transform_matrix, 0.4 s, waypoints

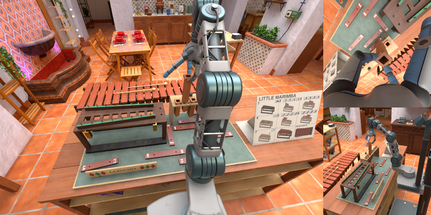R 554 -65 407, 5 -1 -100, 100 0 5, 33, tips 0 -13 157, 126 0 136, 0 39 158, -126 0 136. Base. Head -8 43. Camera 22 152 726, 73 -10 -68, -14 -99 0
matrix: 0.000 0.999 0.052 0.554 1.000 0.000 -0.012 -0.065 -0.012 0.052 -0.999 0.407; gripper: 0.033; thumb: 0.000 -0.013 0.157; index: 0.126 0.000 0.136; middle: 0.000 0.039 0.158; ring: -0.126 0.000 0.136
base: 0.000 0.000 0.000
head: -0.138 0.749

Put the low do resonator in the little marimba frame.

matrix: -0.001 0.999 0.035 0.535 1.000 0.000 0.004 0.087 0.004 0.035 -0.999 0.407; gripper: 0.018; thumb: 0.000 -0.006 0.154; middle: 0.000 0.028 0.154
